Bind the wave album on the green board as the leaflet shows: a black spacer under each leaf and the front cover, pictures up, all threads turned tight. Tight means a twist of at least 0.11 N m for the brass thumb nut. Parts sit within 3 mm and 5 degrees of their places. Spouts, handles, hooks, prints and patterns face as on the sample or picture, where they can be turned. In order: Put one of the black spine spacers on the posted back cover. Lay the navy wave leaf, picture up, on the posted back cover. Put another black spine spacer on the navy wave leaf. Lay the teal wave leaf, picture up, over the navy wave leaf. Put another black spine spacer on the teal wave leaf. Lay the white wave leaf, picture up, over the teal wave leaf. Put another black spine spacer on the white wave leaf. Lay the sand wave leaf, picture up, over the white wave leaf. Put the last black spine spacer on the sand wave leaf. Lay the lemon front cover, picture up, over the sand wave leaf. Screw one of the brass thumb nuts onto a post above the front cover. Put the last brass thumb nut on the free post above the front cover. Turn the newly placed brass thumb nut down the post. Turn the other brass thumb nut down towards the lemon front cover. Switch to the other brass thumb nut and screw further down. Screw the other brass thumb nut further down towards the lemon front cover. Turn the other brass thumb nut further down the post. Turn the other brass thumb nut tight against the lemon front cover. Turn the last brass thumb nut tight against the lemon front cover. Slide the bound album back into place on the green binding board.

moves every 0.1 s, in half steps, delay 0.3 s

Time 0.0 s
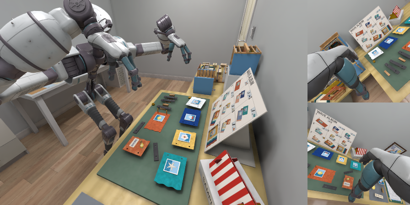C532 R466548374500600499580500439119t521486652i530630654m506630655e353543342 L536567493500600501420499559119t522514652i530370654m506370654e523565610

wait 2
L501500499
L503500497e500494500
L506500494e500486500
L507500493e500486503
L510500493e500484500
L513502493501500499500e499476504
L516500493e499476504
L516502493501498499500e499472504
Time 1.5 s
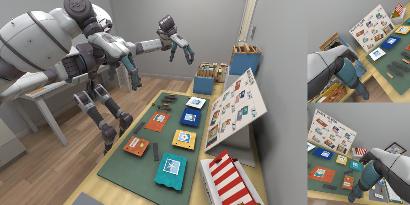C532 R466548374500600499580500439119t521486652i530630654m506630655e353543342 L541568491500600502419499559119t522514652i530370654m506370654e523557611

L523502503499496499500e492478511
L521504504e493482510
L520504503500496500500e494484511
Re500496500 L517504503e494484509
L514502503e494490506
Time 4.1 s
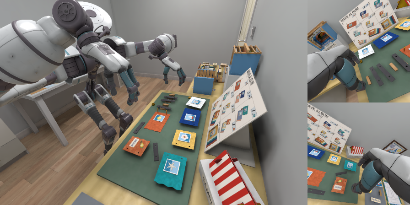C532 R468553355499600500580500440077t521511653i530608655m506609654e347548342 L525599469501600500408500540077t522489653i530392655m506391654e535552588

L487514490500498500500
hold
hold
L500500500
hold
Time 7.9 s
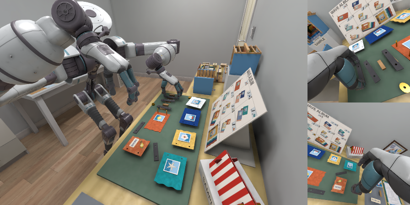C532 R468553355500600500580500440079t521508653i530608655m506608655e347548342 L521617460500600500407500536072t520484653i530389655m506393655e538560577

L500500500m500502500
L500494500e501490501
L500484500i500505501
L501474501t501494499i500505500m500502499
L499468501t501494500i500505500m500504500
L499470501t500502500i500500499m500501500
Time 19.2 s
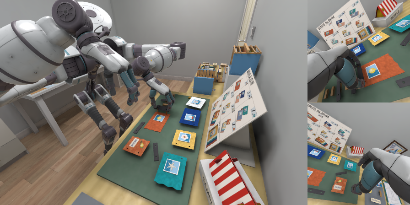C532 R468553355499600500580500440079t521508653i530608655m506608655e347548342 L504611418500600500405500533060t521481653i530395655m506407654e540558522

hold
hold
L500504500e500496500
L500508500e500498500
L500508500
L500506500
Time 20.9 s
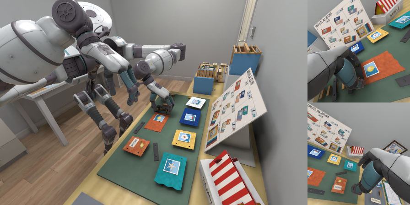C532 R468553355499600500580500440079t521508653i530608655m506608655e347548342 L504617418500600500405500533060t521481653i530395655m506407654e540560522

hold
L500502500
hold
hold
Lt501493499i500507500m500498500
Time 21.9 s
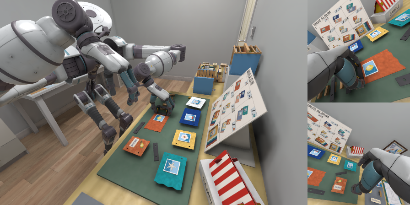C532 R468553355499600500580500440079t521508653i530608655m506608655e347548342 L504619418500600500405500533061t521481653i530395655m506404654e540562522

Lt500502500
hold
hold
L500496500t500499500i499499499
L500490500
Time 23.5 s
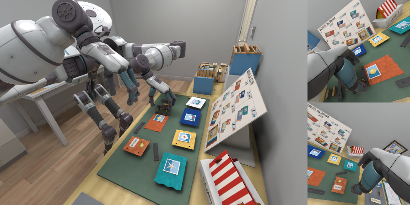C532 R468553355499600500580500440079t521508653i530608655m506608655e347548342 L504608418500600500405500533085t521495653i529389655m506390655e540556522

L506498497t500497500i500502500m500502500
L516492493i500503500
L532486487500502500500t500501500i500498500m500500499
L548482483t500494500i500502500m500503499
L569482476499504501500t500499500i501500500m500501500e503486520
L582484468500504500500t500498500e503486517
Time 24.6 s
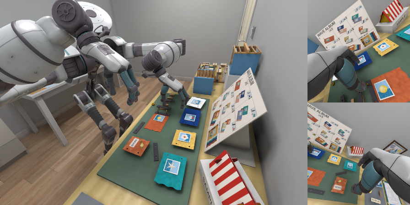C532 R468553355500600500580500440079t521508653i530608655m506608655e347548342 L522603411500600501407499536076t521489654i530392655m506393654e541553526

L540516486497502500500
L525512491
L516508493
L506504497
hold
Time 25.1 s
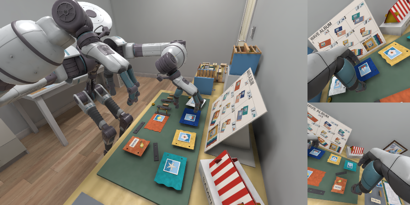C532 R468553355499600500580500440079t521508653i530608655m506608655e347548342 L538607406499600501408499538079t521491653i530392655m506392654e541555527

hold
hold
L503506494
L507512487
L511520480501502499500e497502483
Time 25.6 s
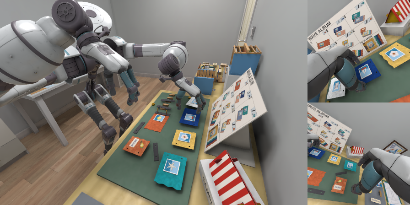C532 R468553355499600500580500440079t521508653i530608655m506608655e347548342 L540608405500600500408500538079t521491653i530392655m506392654e541556527

L515524479
L511526486
L506528494
L500524497
L499520499
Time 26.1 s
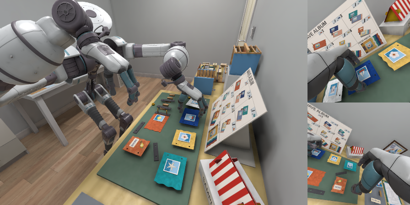C532 R468553355499600500580500440079t521508653i530608655m506608655e347548342 L543612401500600501408500539079t521491653i530392655m506392654e541557525

L500516500
L500510500
hold
hold
Li500500499
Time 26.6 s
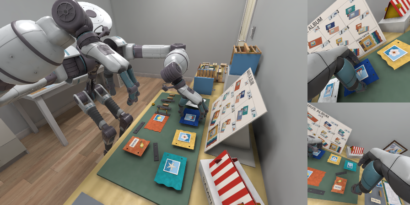C532 R468553355499600500580500440079t521508653i530608655m506608655e347548342 L543617401500600500408500539079t521492653i530392655m506392654e541560524

hold
Lt500499500i500499500
Lt500496500
hold
Lt500496500
Lt500495500
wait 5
Lt501497500i500502500m500501500
Lt501494500i500504500m500502500
hold
L501502501
L501498501t501493500m500502500
L501492499
L500484500t500494500i500504500m500503500
L500476500t500495500i500504500m500504500e501482504
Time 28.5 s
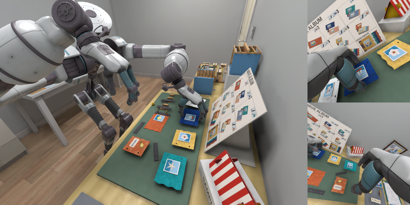C532 R468553355499600500580500440079t521508653i530608655m506608655e347548342 L543616401500600500408500539076t521489653i530392655m506392654e541560524

L500470500t500495500i500505500m500504500e501478504
L500466500t500501500i500501500m500501500
L500476500t499499500i500503500m500503500
L500490500t499497500i500505500m500505500
Lt500497500
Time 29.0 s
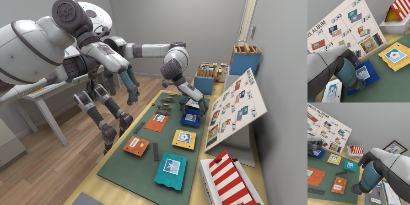C532 R468553355499600500580500440079t521508653i530608655m506608655e347548342 L543611401500600500408500539063t522481653i530398655m506397654e541557524

Lt500497500i500505500m500505500
Lt500497500i500505500m500505500
Lt500497500i500505500m500505500
L500500500t500497500i500505500m500505500
Lt500496500i500505500m500505500
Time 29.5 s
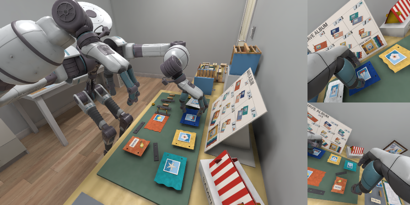C532 R468553355499600500580500440079t521508653i530608655m506608655e347548342 L543609401500600500408500539054t521478653i530404655m506403654e541556524

Li500505500m500505500
Lt500496500i500505500m500505500
Lt500496500i500505500m500505500
Lt500496500i500505500m500505500
Lt500496500i500505500m500505500
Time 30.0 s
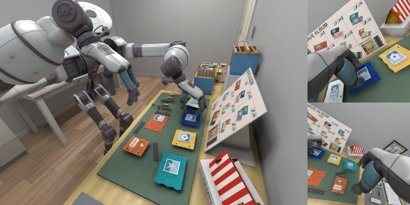C532 R468553355499600500580500440079t521508653i530608655m506608655e347548342 L543609401500600500408500539041t521473653i530412655m506411654e541556524

Lt500496500i500505500m500505500
Lt500495500i500506500m500505500
Lt500495500i500506500m500505500
Lt500495500i500506500m500505500
Lt500495500i500506500m500505500
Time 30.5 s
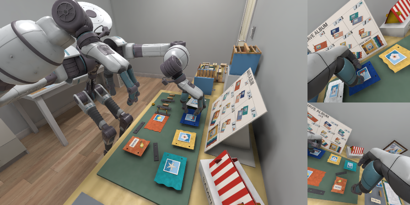C532 R468553355499600500580500440079t521508653i530608655m506608655e347548342 L543609401500600500408500539028t522468653i530420655m506419655e541556524

Lt500495500i500506500m500505500
Lt499495500i500506500m500505500
Lt499495500i500506500m500505500
Lt500495500i500505500m500505500
Lt500495500m500505500
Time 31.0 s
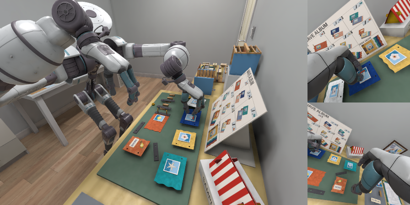C532 R468553355499600500580500440079t521508653i530608655m506608655e347548342 L543609401500600500408500539011t522460653i530430655m506427655e541556524

Lt500501500i500494500m500497500
Lt500505500i500486501m500492500
Lt500509500i500486500m500488500
Lt500511500i500488499m500488500
Lt500511500i500490499m500489500
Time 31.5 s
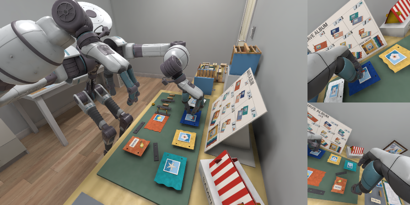C532 R468553355499600500580500440079t521508653i530608655m506608655e347548342 L543609401500600500408500539004t521455653i530432655m506431655e541556524

Lt500511500i500489500m500489500
Lt500511500i500489500m500489500
Lt500512500i500489500m500489500
Lt500512500i500489500m500489500
Lt500512500i500489500m500489500
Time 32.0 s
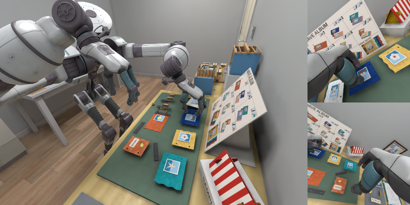C532 R468553355499600500580500440079t521508653i530608655m506608655e347548342 L543609401500600500408500539038t521471653i530412655m506412655e541556524

Lt500511500i500490500m500490500
hold
hold
hold
L499500501
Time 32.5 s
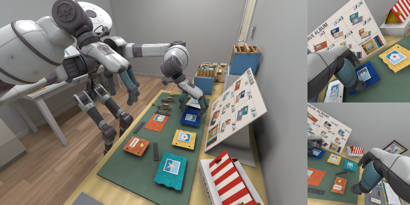C532 R468553355499600500580500440079t521508653i530608655m506608655e347548342 L543609401500600500408500539073t521489654i530395655m506395655e541556524

L500498503
L499498504
L497498506
L497498506
L499498507
L499498507500498500500
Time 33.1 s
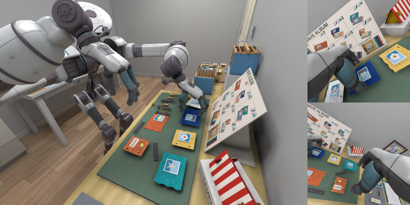C532 R468553355499600500580500440079t521508653i530608655m506608655e347548342 L543609402500600500408500539077t521491654i530393655m506394655e541556524

L499498507
L499498507
L497498506
L499498504
L499498504
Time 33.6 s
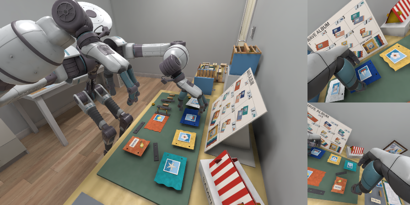C532 R468553355499600500580500440079t521508653i530608655m506608655e347548342 L542608403500600500408500538077t521491654i530393655m506394655e541556526

hold
hold
hold
hold
hold
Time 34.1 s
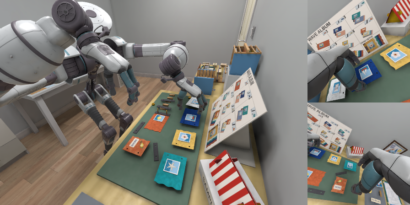C532 R468553355499600500580500440079t521508653i530608655m506608655e347548342 L542608404500600500408500538077t521491654i530393655m506394655e541556527

hold
L501504496
L504510490
L507520484
L507526482
L507528487
L503526494e500508500
L500524500499500501500
L500520500
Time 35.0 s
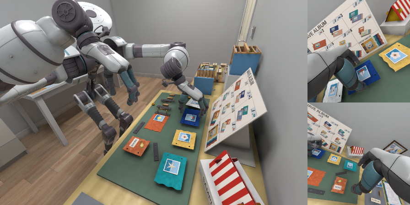C532 R468553355499600500580500440079t521508653i530608655m506608655e347548342 L543612401500600500408500538077t521491654i530393655m506394655e541558524

L500514500
L500508500
hold
L500508500t500499500m500499500
hold
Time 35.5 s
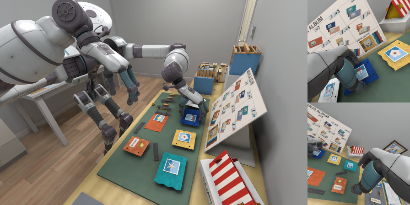C532 R468553355499600500580500440079t521508653i530608655m506608655e347548342 L544616401500600500408500538077t521491654i530393655m506394654e541560524

hold
L500506500
L500504500t501499500m500499501
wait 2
Lt500497500i500503500m500503501
L500504500t500494500i500507500m500507500
Lt500490500i500510500m500510500
L500504500t500489500i500511500m500512500
Lt500496500i500500499m500499500
Li500503499m500502499
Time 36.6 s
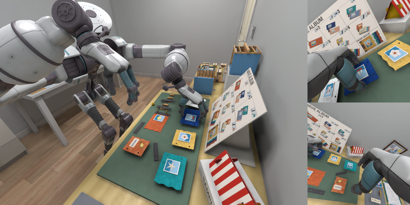C532 R468553355499600500580500440079t521508653i530608655m506608655e347548342 L544616401500600500408500538075t521490653i530396655m506394655e541560524

Lt501490499i500506499m500503498
Lt501485499i500510500m500506499
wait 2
L499502499
L499498499
L500492500
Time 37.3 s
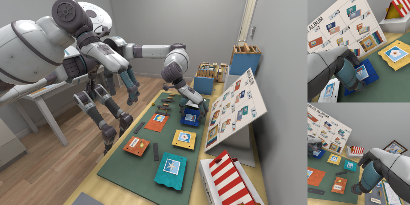C532 R468553355499600500580500440079t521508653i530608655m506608655e347548342 L544616401500600500408500538069t521487653i530400655m506396654e541560524

L500484500
L500474500
L500468500
L500466500e500476500
L500468500
L500474500
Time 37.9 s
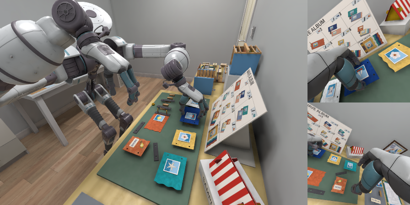C532 R468553355499600500580500440079t521508653i530608655m506608655e347548342 L544612401500600500408500538069t521487653i530400655m506396654e541559524

L499486501
L500494500
hold
hold
hold
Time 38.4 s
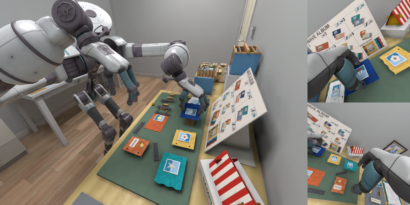C532 R468553355499600500580500440079t521508653i530608655m506608655e347548342 L543606401500600500408500538069t521487653i530400655m506396654e541555524

L499498501500504500500
L496498501500508500500
L493496501500516500500
L487494501500524500500
L484490501500534500500
L479488502500542500500e506496534
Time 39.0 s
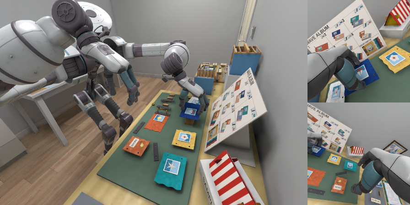C532 R468553355499600500580500440079t521508653i530608655m506608655e347548342 L543606401500600500409500542069t521487653i530400655m506396654e541555525

L475488503500552500500e506496540
L472490503500558500500e506498542
L472490503499560501500e504504538
L470490502499562501500e503506531
L469492503499562501500e502508524
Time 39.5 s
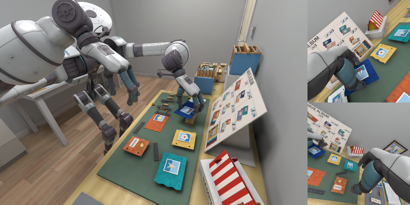C532 R468553355499600500580500440079t521508653i530608655m506608655e347549342 L538603401500600501430500571069t521487653i530400655m506396654e542555531

L469494503499562501500e502510521
L470498504499562501500e501512516
L470498502499562501500
L470498502501562501500
L470498502501562501500
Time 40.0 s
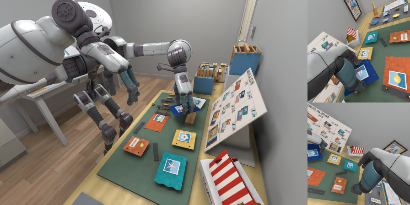C532 R468553355499600500580500440079t521508653i530608655m506608655e347548342 L530601402500600500476500597069t521487653i530400655m506396654e542556538

L470500502500562503500
L469500503500562503500
L469500503500562500500e496518465
L467502502500562500500e494516458
L469500500501562501500e491518452
